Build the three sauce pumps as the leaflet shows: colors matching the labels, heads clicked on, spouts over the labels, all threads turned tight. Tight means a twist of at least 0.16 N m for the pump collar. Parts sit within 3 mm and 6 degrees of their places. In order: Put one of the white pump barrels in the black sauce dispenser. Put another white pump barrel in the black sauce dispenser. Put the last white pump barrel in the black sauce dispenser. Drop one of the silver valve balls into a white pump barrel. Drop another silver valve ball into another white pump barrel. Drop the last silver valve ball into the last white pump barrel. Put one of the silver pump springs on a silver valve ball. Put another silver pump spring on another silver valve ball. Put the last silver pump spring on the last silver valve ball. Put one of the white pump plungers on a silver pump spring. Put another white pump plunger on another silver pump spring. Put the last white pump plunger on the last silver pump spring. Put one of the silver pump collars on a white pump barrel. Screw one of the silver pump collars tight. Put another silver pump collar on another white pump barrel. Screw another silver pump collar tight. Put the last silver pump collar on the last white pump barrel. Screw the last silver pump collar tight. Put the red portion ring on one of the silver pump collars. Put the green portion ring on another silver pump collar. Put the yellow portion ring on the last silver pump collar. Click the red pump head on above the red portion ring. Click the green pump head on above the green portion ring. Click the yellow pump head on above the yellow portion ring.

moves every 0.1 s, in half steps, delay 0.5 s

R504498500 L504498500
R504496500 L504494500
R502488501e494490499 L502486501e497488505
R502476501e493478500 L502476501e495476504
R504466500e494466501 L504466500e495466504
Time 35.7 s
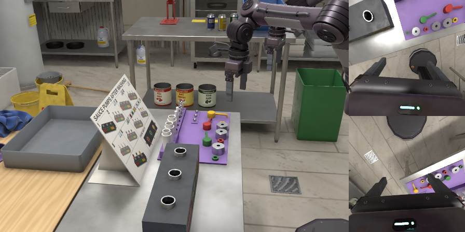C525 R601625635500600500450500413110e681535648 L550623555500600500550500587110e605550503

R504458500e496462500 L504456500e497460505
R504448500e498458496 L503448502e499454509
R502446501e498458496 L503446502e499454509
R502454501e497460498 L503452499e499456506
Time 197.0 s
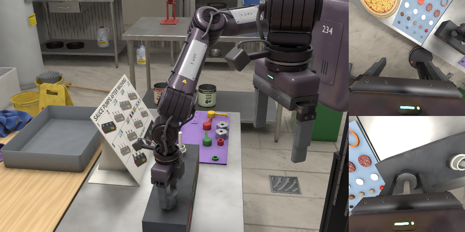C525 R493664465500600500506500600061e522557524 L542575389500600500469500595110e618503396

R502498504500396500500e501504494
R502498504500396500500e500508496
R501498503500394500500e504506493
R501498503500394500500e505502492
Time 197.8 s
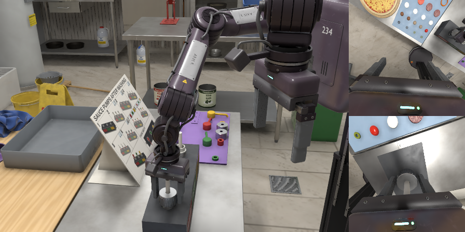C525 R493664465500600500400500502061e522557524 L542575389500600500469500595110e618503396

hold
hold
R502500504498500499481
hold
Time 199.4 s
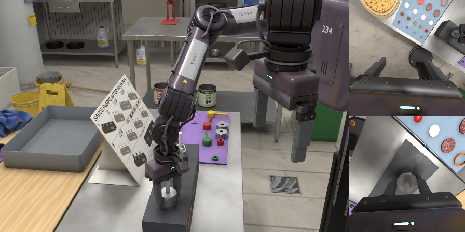C525 R493664465500600500409500458050e522557524 L542575389500600500469500595110e618502396

R502496504500604500500
R502496504500604500500
R502496504500602500500
R502496504500602500500e504514493
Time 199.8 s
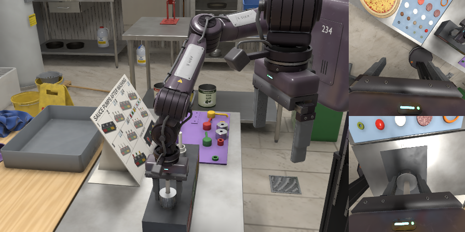C525 R493664465500600500406500534049e521563526 L542575389500600500469500595110e618502396

R502496504500602500500e504502490
R502496504500602500500
R502496504500604500500e503500492
R502496504499604502500
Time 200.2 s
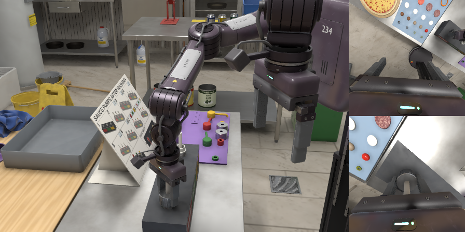C525 R493664465500600500467500594049e521569528 L542575389500600500469500595110e618502396

R502496504499602502500e501500494
R502496504500602500500e504494490
R502494504500602500500e504498490
R502494504500602500500e504502493
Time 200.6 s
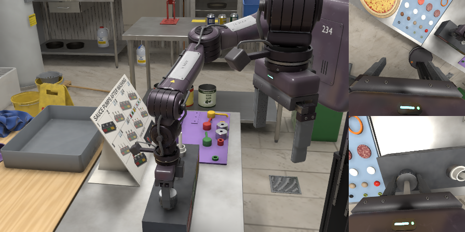C525 R493664464500600500543500590049e522569528 L542575389500600500469500595110e618503396

R501494506500602500500e503500492
R501494506500602500500
R501494506500604500500e503502492
R504494505500604500500e502492489
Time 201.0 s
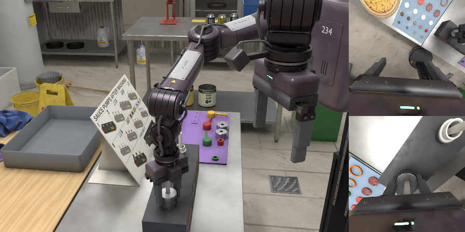C525 R493665464500600500590500543049e521569528 L542575389500600500469500595110e618503396

R504494505502602501500
R504494505500602500500e502500489
R504494505500602500500
R504494505500602500500
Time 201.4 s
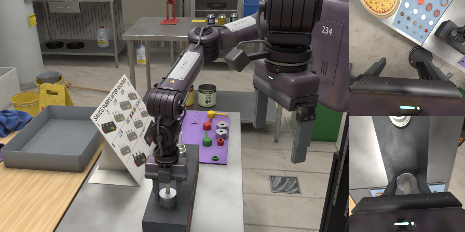C525 R493665464500600500591500458049e521570528 L542575389500600500469500595110e618503396

R504492505500596500500
R504492505500560500500
hold
hold
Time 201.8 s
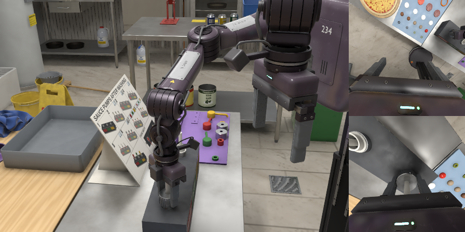C525 R493665464500600500544500410049e522570528 L542575389500600500469500595110e618503396

R504492505500500500500
R504492505500500500512
hold
hold
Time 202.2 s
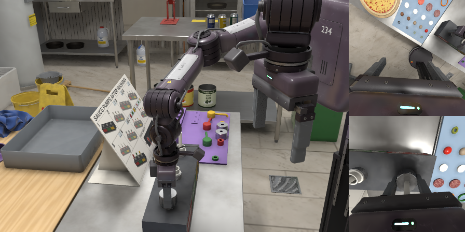C525 R493665464500600500500500400049e522573529 L542575389500600500469500595110e618502396

hold
R503498502500492500500
R502500501500456500500e502488482
R502500501500418500500
R501498503500402500500
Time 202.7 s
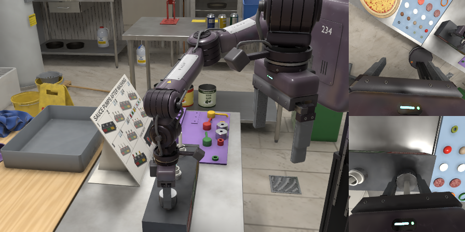C525 R493664465500600500499500400061e522573530 L542575389500600500469500595110e618502396

R504498505500400500500
R502498504500398500500e502476485
R502498504500398500500
R502498504500398500500
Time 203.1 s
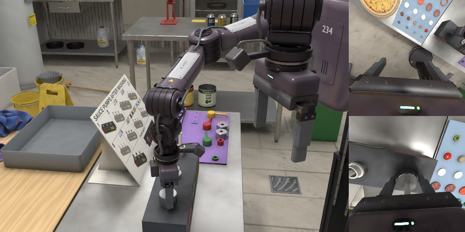C525 R493664464500600500531500405061e522571528 L542575389500600500469500595110e618503396

R503498502500398500500
R501498503499398502500e502474485
R502498504499398502500
R502498504500398500500
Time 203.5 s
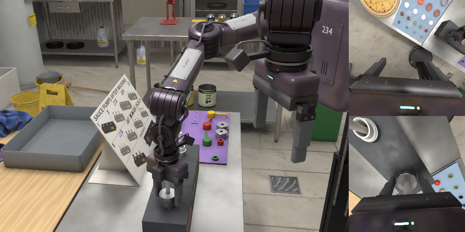C525 R493664464500600500593500463061e521566527 L542575389500600500469500595110e618503396

R502498504500400500500
R502498504500400500500
R501498503500398500500e506498490
R502498501500398500500e503512495
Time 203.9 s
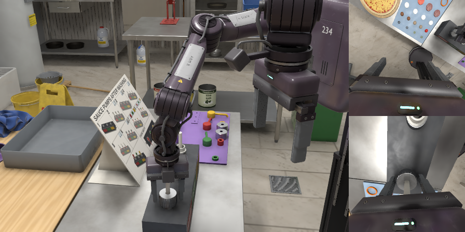C525 R493664465500600500592500539061e521560525 L542575389500600500469500595110e618503396

R502498504500400500500e500508496
R502498504500398500500e501504494
R502498504500398500500e505506496
R503498502500398500500e504504493
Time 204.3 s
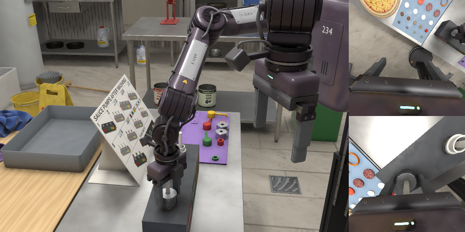C525 R493664464500600500548500588061e522556523 L542575389500600500469500595110e618503396

R502500504500398500500e503502492
R502498504498398499500e502500497
R502498504498398499500e501504498
R501498503500400500500e504508493
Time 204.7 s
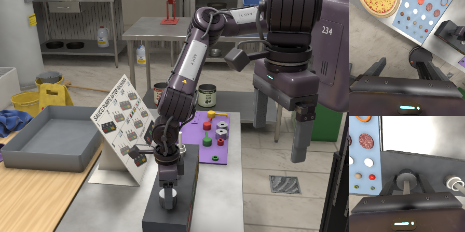C525 R493664465500600500473499596061e522557524 L542575389500600500469500595110e618503396

R501498503500400500500e502504489
R503498502500398500500e503504492
R502498504500398500500e501506494
R502498504500398500500e501506494
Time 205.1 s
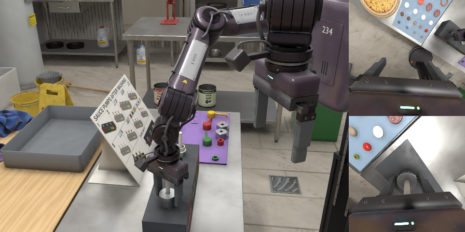C525 R493664465500600500413500549061e522556524 L542575389500600500469500595110e618503396

R502498504500404500500
R502498504500440500500
R501498503
hold
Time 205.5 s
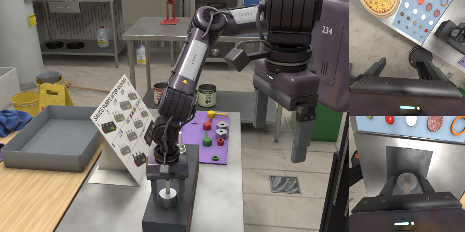C525 R493664465500600500403500475061e522557523 L542575389500600500469500595110e618503396

R502498504500500500481
R502498504
hold
hold
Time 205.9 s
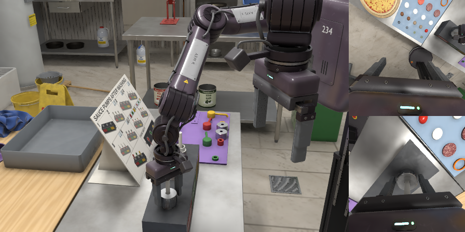C525 R493664465500600500425500434061e523555523 L542575389500600500469500595110e618503396

hold
hold
R502498504500508500500
R502498504500544500500
R502498504500582500490
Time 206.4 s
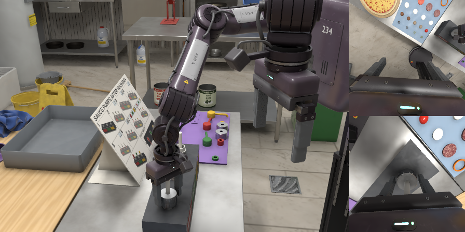C525 R493664465500600501425500434051e523555523 L542575389500600500469500595110e618503396

R502498504499600502500
R502498504499602502500
R502498504499602502500
R502498504499602502500
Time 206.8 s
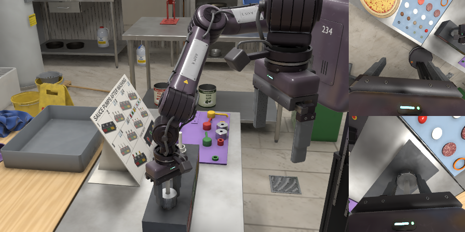C525 R493664464500600501416500446049e522556523 L542575389500600500469500595110e618503396

R502498504499602502500
R502498504499602502500
R502498504499602502500
R502498504499602502500
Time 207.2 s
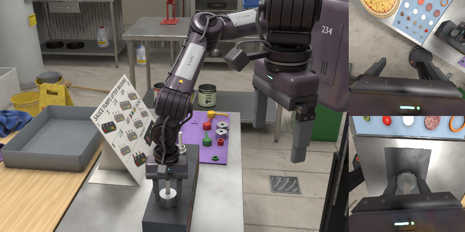C525 R493664464500600500402500519049e521562526 L542575389500600500469500595110e618503396

R502498504499602502500e501512494
R502496504502602501500e506500490
R502496504502604501500e506502490
R502496504502604501500e505502492
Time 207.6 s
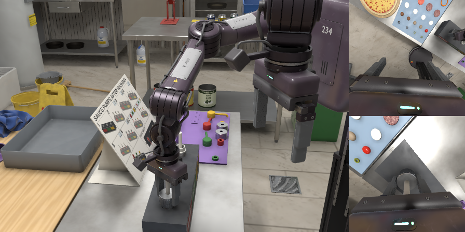C525 R493664464500600500452500588049e521568528 L542575389500600500469500595110e618503396

R502496504502602501500e505500492
R502496504502602501500e506500490
R502496504502602501500e506498487
R502496504502602501500e506498487
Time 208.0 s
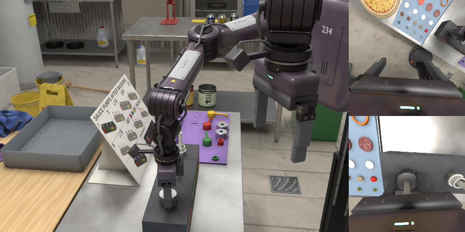C525 R493664464500600500528500596049e521569528 L542575389500600500469500595110e618502396

R502496504500602500500
R502496504500604500500e503500492
R502496504500604500500e502492489
R502496504500602500500
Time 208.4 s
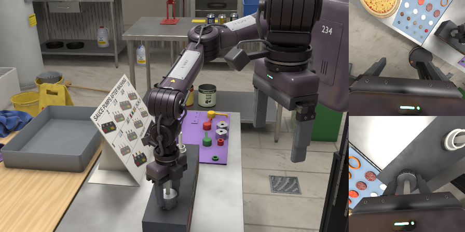C525 R493664464500600500582500557049e521569528 L542575389500600500469500595110e618502396

R502494504500602500500e503502488
R502494504500604500500e503498488
R502494504500602500500e504500490
R502494504500602500500
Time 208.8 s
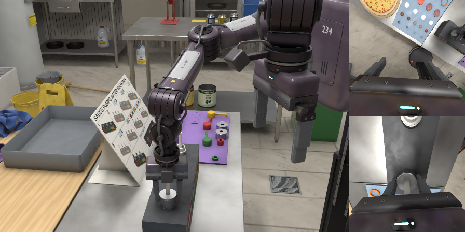C525 R493664464500600500596500473049e521569528 L542575389500600500469500595110e618503396

R502494504500602500500
R502494504500596500500
R502494504500560500500
R502494504500522500500
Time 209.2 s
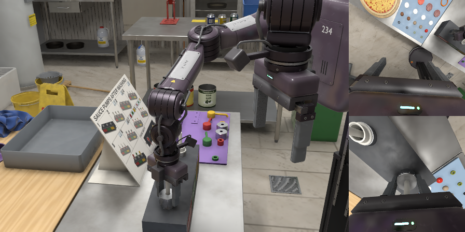C525 R493665464500600500558500418049e521570528 L542575389500600500469500595110e618503396

hold
hold
hold
hold
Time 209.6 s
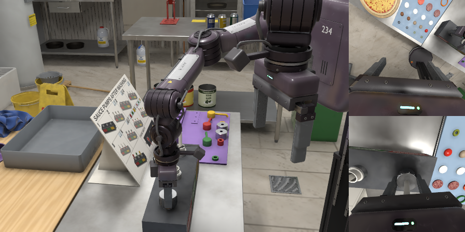C525 R493665464500600500497500400049e522574529 L542575389500600500469500595110e618503396

R502494504500498500512
hold
hold
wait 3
R504500505500478500500e501492491
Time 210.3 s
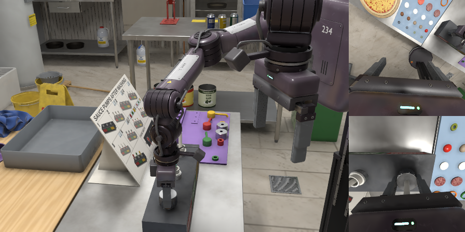C525 R493665464500600500496500400049e522574529 L542575389500600500469500595110e618503396

R505500503500436500500
R502498504500406500500
R501498503500398500500
R502498504500398500500e500476486
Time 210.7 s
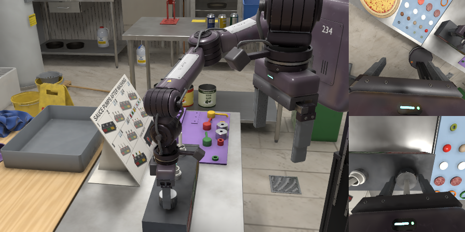C525 R493664465499600500496500400061e522573529 L542575389500600500469500595110e618503396

R503498502500398500500
R502498504500398500500
R502498504500398500500
R502498504500398500500
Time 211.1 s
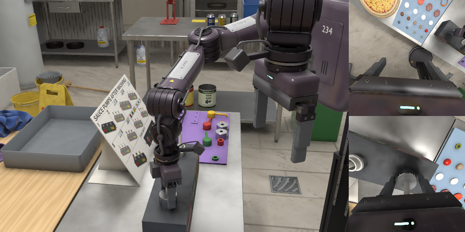C525 R493664465500600500554500416061e521570528 L542575389500600500469500595110e618503396

R503498502500398500500e504472479
R503498502500398500500
R501496503500398500500
R502498504500398500500
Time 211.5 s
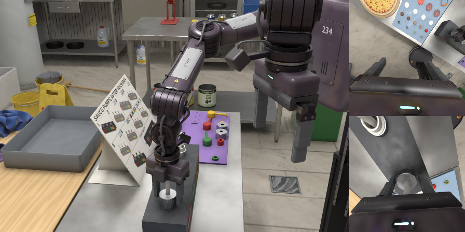C525 R493664465500600500595500469061e521565527 L542575389500600500469500595110e618503396

R502498504500398500500e506490487
R502498504500398500500e503502492
R501498503500398500500e503510495
R501498503500398500500e501510494
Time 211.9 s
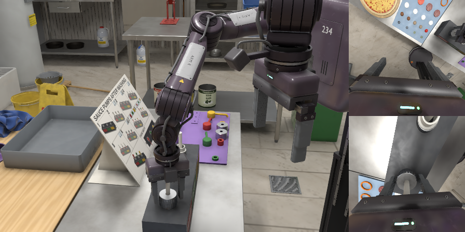C525 R493664464500600500584500554061e522558524 L542575389500600500469500595110e618503396

R502498504500398500500
R502498504500398500500e501504494
R503498502500398500500
R502500504500398500500e501506494
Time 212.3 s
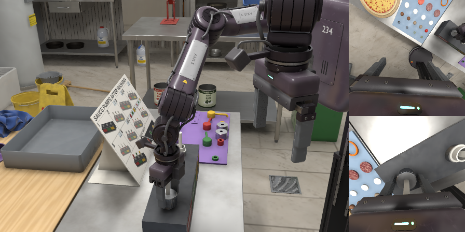C525 R493664465500600500532500595061e522557524 L542575389500600500469500595110e618503396

R501498503500396500500e500508496
R501498506500398500500e501508498 Le491498499
R501496503498398499500e500504496
R501498503498398499500e501502494
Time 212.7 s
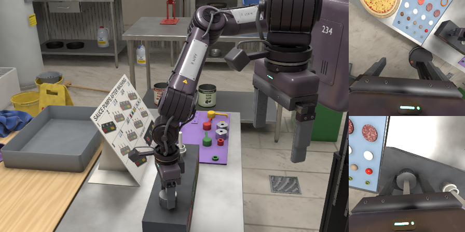C525 R493664465500600501456500590061e522556523 L542575389500600500469500595110e618503396

R505502503500398500500e503504492
R503498502500398500500e504506493
R502498504500398500500e503506495
R502498504500420500500
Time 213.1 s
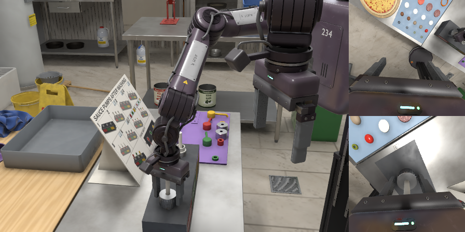C525 R492664465500600500403500523061e522556524 L542575389500600500469500595110e618502396

R501498503500462500500
hold
hold
R502498504500500500481
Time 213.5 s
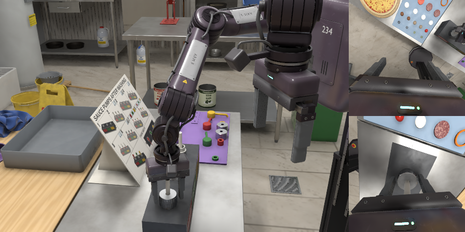C525 R493664465500600500414500448061e522556524 L542575389500600500469500595110e618503396

hold
hold
hold
hold
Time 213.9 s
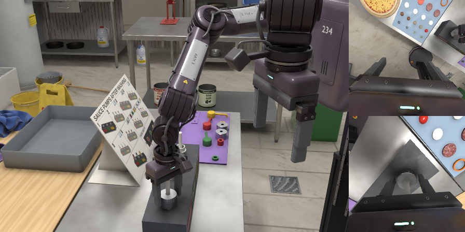C525 R493664464500600500424500435061e522556523 L542575389500600500469500595110e618503396

hold
R503498502500524500500
R503498502500566500490
R503498502499596502500
R503498502499604502500
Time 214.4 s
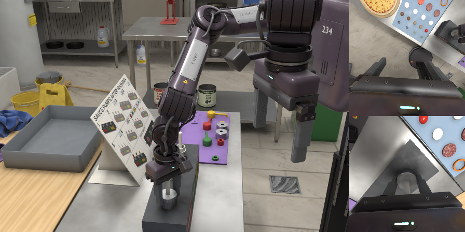C525 R493664465500600500424500434050e522556523 L542575389500600500469500595110e618503396

R502498504499604502500
R502498504499604502500
R502498504499604502500
R502498504499606502500
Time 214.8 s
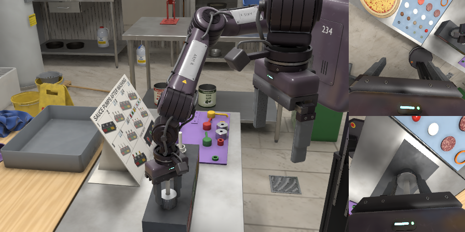C525 R493664465500600501404500472049e522559524 L542575389500600500469500595110e618503396

R502498504499606502500
R502498504499604502500
R502498504499604502500e501512494
R502496504500604500500e503500492
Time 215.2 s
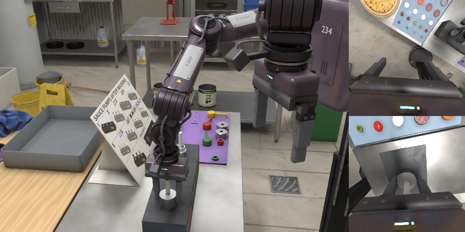C525 R493664465500600500408500540049e521565527 L542575389500600500469500595110e618503396

R502496504502604501500e505500492
R502496504502606501500e505502489
R502496504502606501500e506500490
R502496504502604501500e506502490
